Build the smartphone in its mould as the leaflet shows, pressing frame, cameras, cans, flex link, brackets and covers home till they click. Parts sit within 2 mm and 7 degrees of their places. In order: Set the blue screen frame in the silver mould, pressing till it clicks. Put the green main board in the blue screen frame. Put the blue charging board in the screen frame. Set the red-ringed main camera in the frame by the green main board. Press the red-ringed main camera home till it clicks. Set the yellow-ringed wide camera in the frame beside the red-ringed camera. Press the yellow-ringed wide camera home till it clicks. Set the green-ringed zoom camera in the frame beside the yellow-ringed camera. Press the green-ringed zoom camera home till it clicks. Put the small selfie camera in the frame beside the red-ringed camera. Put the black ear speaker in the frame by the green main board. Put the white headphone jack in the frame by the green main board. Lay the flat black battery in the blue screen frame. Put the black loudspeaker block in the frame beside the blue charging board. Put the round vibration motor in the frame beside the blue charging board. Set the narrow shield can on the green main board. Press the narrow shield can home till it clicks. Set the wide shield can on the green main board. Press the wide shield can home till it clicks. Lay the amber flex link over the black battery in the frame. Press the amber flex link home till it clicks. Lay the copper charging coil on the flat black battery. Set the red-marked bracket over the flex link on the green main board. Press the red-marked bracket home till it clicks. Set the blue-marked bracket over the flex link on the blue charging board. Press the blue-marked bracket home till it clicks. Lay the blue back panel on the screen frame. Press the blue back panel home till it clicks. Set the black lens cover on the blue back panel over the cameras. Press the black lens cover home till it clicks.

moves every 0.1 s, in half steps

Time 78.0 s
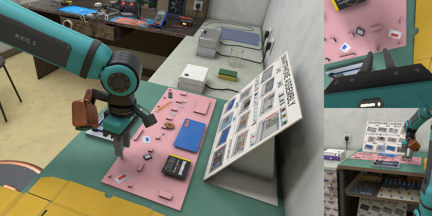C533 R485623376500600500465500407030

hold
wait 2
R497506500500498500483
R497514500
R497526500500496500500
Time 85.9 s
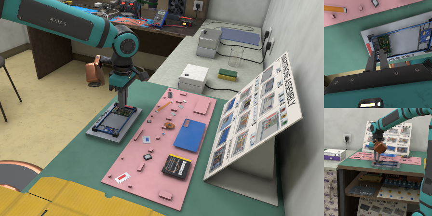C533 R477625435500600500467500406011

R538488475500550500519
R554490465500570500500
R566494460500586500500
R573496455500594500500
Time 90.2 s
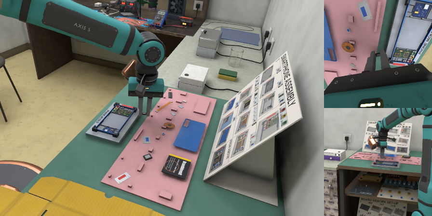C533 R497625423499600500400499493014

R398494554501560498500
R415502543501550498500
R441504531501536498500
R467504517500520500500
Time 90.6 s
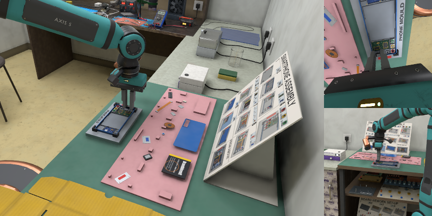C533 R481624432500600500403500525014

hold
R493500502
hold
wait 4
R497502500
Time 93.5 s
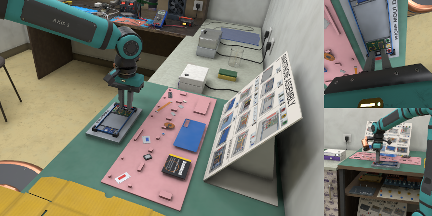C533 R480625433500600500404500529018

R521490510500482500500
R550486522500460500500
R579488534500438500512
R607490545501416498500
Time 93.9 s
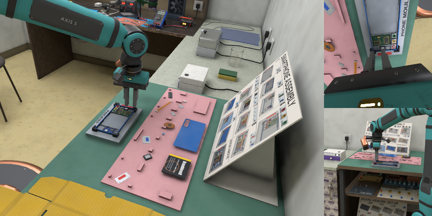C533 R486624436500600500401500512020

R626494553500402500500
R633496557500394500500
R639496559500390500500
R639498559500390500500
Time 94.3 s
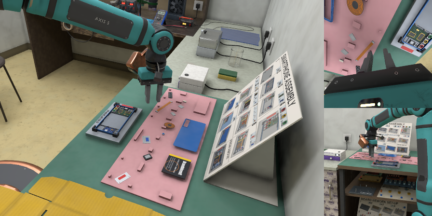C533 R506623445500600500409499459030

R639498559501390498500
R635498558501394498500
R627496554501400498500
R604496545500418500500
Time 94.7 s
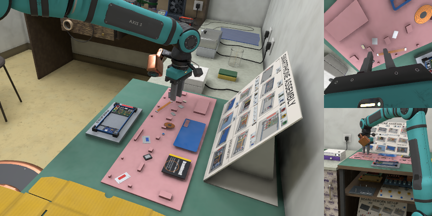C533 R525623453500600500441500419030

R576496531500438500500
R542498518500462500500
hold
R506496502
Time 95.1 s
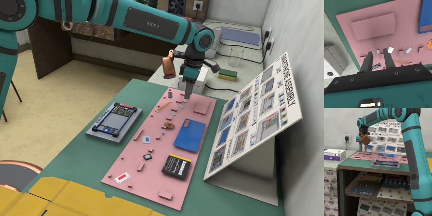C533 R538623458499600500471500404030

hold
hold
hold
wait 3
R497502497501514498483
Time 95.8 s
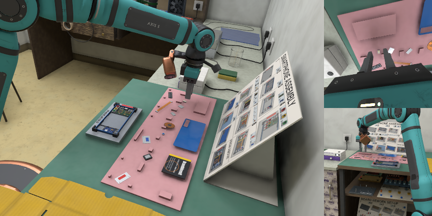C533 R538623458499600500472500404030

R497506495501528498500
R497522495501536498500
R497532495500532500500
R497536497500522500500
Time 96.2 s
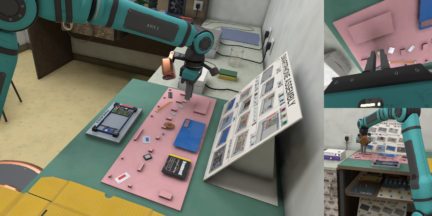C533 R538626458500600500458500409013

R497530497
R498516499
hold
R498500499
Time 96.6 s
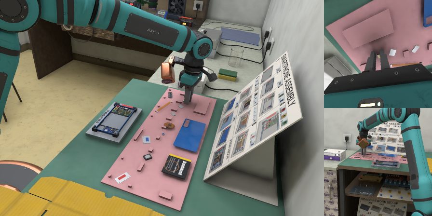C533 R538630458500600500453500412013

hold
hold
R498496499500500500494
hold
hold
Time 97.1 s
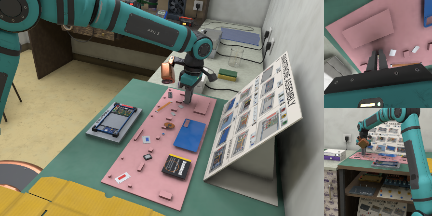C533 R538630458500600500453500412007

hold
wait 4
R496488499
R493476496500502500500
R478462489498514499500
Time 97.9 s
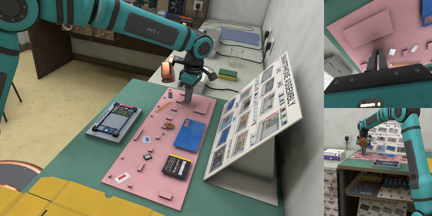C533 R537629457500600500453500412007

R456456478498530499500
R420462461500558500500
R388472443500580500500
R363484429500598500500
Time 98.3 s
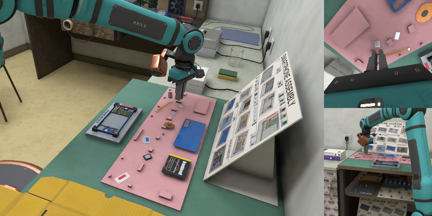C533 R528624453500600500433500426007

R350492423500606500500
R345496422500612500500
R345498422500612500500
R351500425500608500500
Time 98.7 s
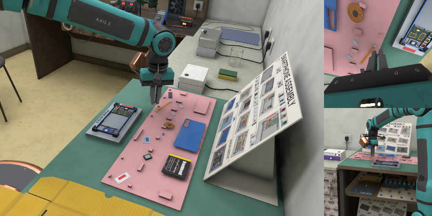C533 R505623441500600500403500475007

R361500428500600500500
R388502443500580500500
R419504459500558500500
R454504476500534500500
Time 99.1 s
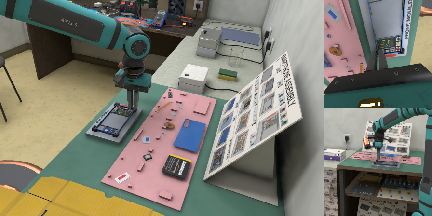C533 R486624431500600500403500522007

hold
R491498495
hold
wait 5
R498502499
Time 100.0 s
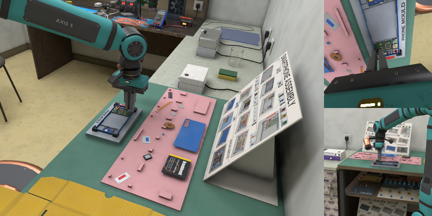C533 R484624430500600500404500529007

R498508499
R498512499
R498512499
hold
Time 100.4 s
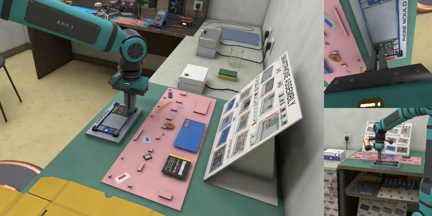C533 R484626430500600500404500529007

hold
hold
hold
R497498500500500500504
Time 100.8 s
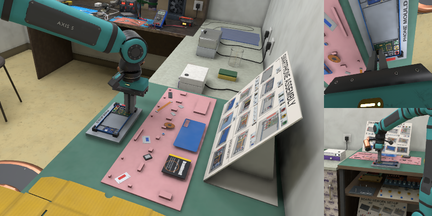C533 R484627430500600500404500529008

hold
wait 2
R498496499
R498494499
R498490499
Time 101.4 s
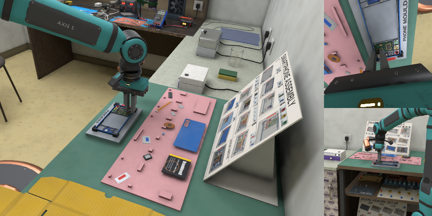C533 R484627430500600500404500529011

R497488497
hold
hold
hold
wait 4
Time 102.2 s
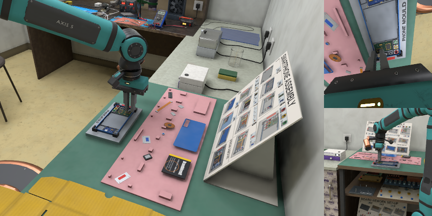C533 R484625430500600500404500529011

R503492490500508500500
R512488476500518497500
R530484447498542493500
R548484417498564487540
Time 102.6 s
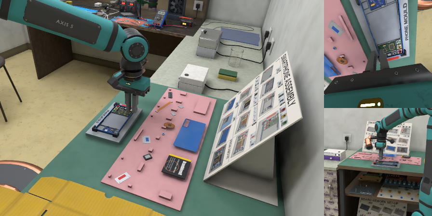C533 R485624427501600499407501537011

R565488387499586483540
R577490371501600480540
R582492362503608479540
R584494356505612478532
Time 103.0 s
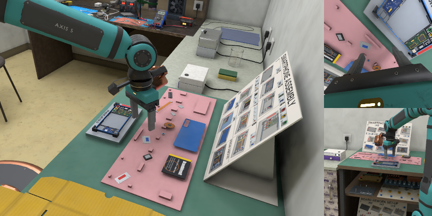C533 R498623406510599497442508581088

R584494356508612475500
R583494355511610475500
R580494361512606474500
R577494368514600475500
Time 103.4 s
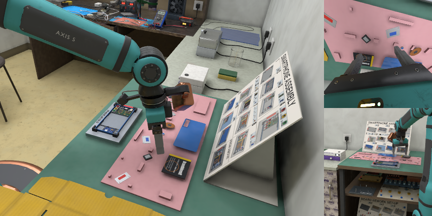C533 R510622387519598495492507599089

R563496393511582478500
R545498420509560484500
R525498453503534490500
hold
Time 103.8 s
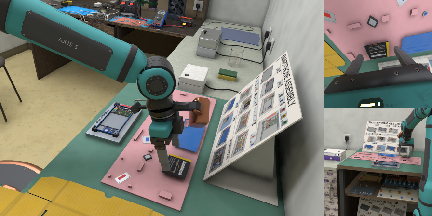C533 R519622372525596492531500595089

R504498493500506497500
hold
hold
R498498499
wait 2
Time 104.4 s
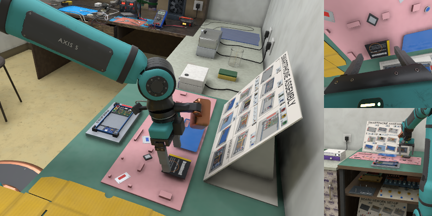C533 R519622372526596491532500595089

hold
hold
R500506500500500500490
R503514500
R504526498
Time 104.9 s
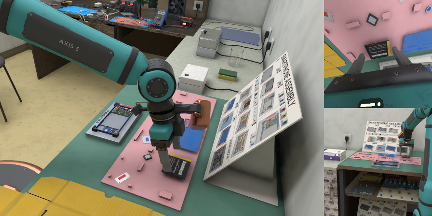C533 R520623372526596491532500595079

R506530500
R504528498
R503520500
hold
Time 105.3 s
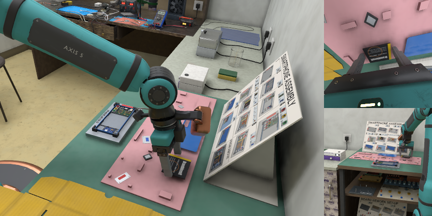C533 R521628371526596491532500595079

hold
hold
R498498499
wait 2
R498498499500500500491
hold
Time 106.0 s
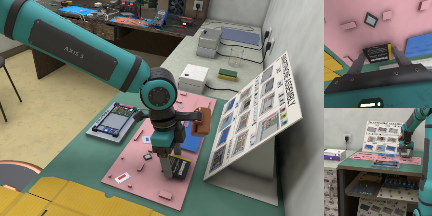C533 R521629371526596491532500595075

hold
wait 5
R494488500
R490478505
R476466516
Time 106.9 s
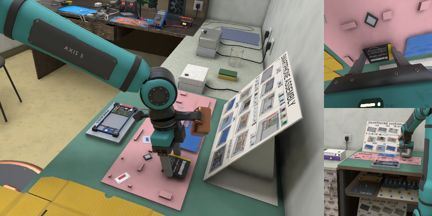C533 R520628371526596491532500595073

R458460530
R432464555
R411472576
R392484595500498500500
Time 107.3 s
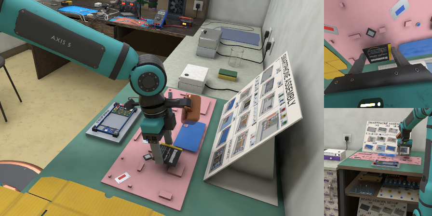C533 R512623378526596491532500595073

R383492605
R379496610502496501500
R378496611
R376498613502496501500
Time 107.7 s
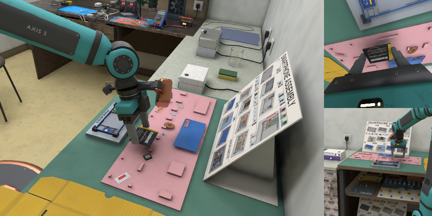C533 R494622395526596491531500595073

R376498610
R387502601
R403506588502498501500
R431512565
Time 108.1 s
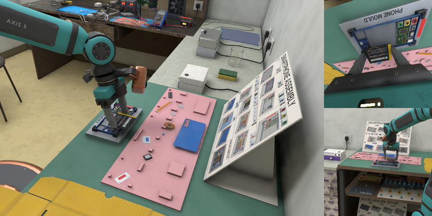C533 R478622409526596491530500595073

R456514542
hold
R489504509
R496500505
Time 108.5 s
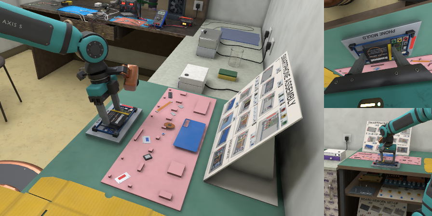C533 R471624416526596492529500596073

hold
hold
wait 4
R498504499
R498508499
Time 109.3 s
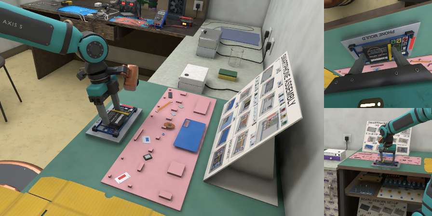C533 R471624417526596492529500596073

R498514499
R498512499
R497510500
R497504500
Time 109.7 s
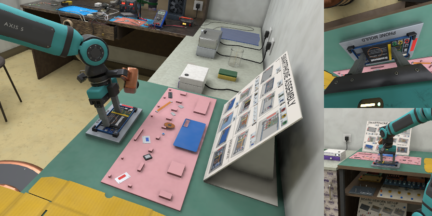C533 R471627416526596492529500596073

hold
hold
hold
R498498499500500500504
hold
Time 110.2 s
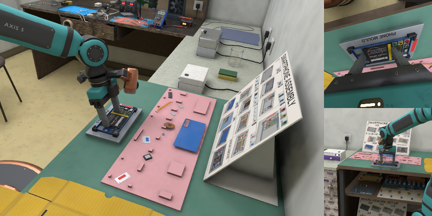C533 R471627417526596492529500596073

R498494499
R499490502
R499486502
R497482500
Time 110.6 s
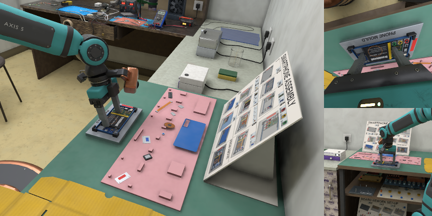C533 R471626417526596492529500596077

R498484499
hold
hold
hold
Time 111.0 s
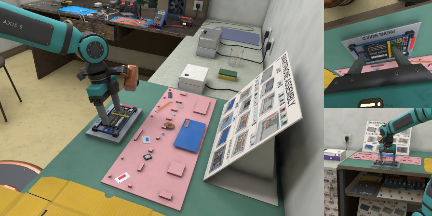C533 R471624416526596492529500596077

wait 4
R500498500502500507460
R503498500505500515460
R507500498508500528460
R510500498511500536460
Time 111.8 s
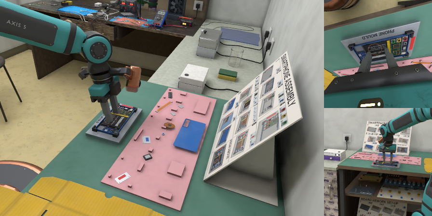C533 R471624416519598494529500596031

R508500497511500536469
R507498498511500530500
R504496498507500519500
R501496498504500511500
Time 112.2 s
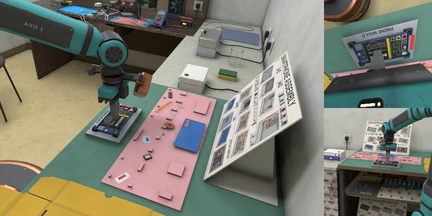C533 R473625416502600500529500596000

R498504499
R498510499
R498512499
R498512499
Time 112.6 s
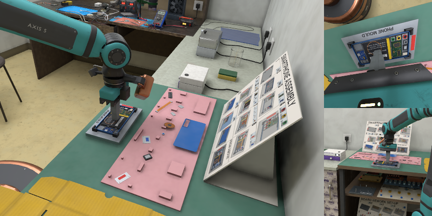C533 R473626416500600500529500596000

hold
hold
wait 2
R496498499
R494498500
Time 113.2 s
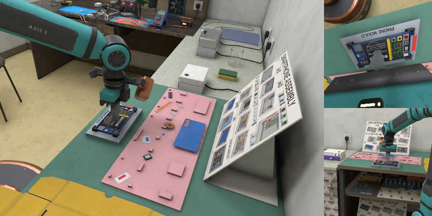C533 R473627416500600500529500596000

R492498501
hold
R494498500
hold
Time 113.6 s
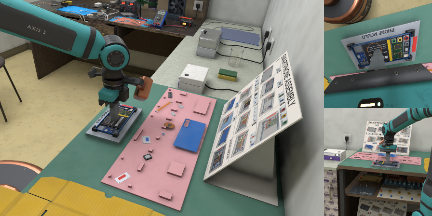C533 R472627416500600500529500596000

R497492500
R497486500
R497480500
R497480500500500500536
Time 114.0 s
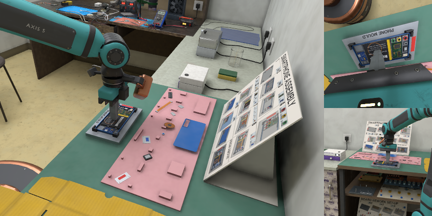C533 R472625416500600500529500596000

R498484499
R498488499
hold
hold
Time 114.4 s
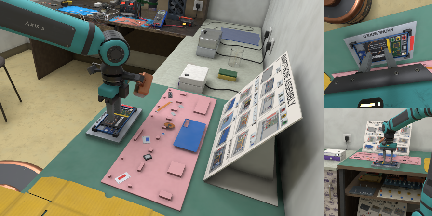C533 R472624416500600500529500596036

hold
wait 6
R500498500500500500464
R501498498
R503498500
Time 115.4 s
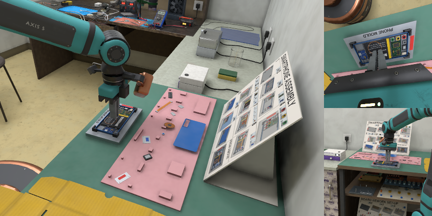C533 R472624416500600500529500596004

hold
R501496498
R501498498
R498506499
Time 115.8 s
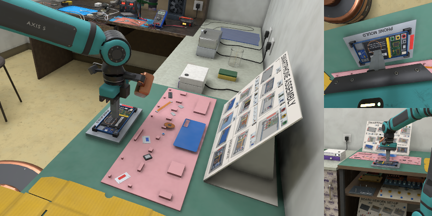C533 R473624416500600500529500596000

R498514499
R497518500
R498516499
hold
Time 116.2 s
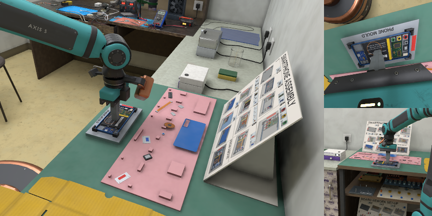C533 R473626416500600500529500596000

R498504499
hold
hold
R497500500
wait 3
R494500500
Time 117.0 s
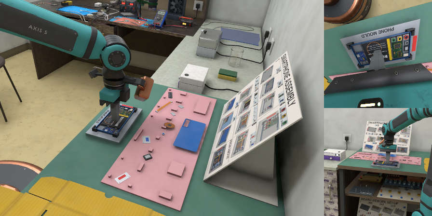C533 R473627416500600500529500596000

hold
R493498502
R494498500
hold
